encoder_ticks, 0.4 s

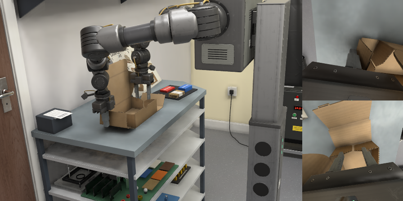R joints 85 15 -111 88 -68 -5 73, 520 -129 76, 1 0 -100, -100 0 -1, 55. L joints 83 20 -116 81 -58 -1 -28, 548 178 40, 1 -6 -100, -1 -100 6, 0. Torso joints 811. Base. Camera -296 1376 628, 43 -84 -32, -90 -44 -5
3012,2220,790,3052,1279,1995,2879,55,2991,2275,732,2973,1386,2034,1727,0,811,0,0,2048

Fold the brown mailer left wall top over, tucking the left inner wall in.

3006,2219,787,3045,1283,1996,2873,56,3001,2344,760,3160,1459,1833,1803,0,811,0,0,2048
